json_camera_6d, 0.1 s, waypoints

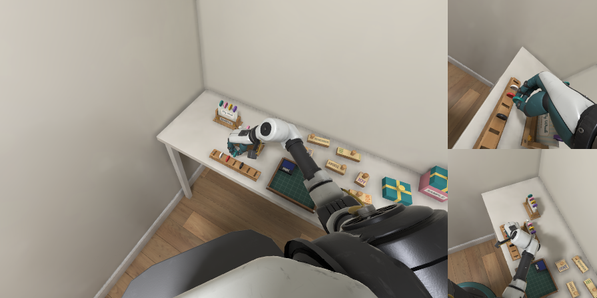R 49 12 809, -5 56 83, -85 -46 25, 1, tips 16 38 124, 24 55 125, 6 54 125, -10 40 62, -21 39 56. Head -22 54. Camera 756, 0 -59 -81
{"arm": {"position": [0.049, 0.012, 0.809], "rotation": [-0.519, 0.695, -0.498, -0.853, -0.457, 0.251], "gripper": 0.001, "thumb": [0.016, 0.038, 0.124], "index": [0.024, 0.055, 0.125], "middle": [0.006, 0.054, 0.125], "ring": [-0.010, 0.040, 0.062], "little": [-0.021, 0.039, 0.056]}, "head": [-0.381, 0.937]}

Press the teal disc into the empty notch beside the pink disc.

{"arm": {"position": [0.056, -0.036, 0.786], "rotation": [-0.522, 0.693, -0.497, -0.851, -0.459, 0.254], "gripper": 0.000, "thumb": [0.017, 0.057, 0.116], "index": [0.022, 0.045, 0.122], "middle": [0.006, 0.044, 0.120], "ring": [-0.010, 0.040, 0.059], "little": [-0.021, 0.039, 0.054]}, "head": [-0.380, 0.937]}
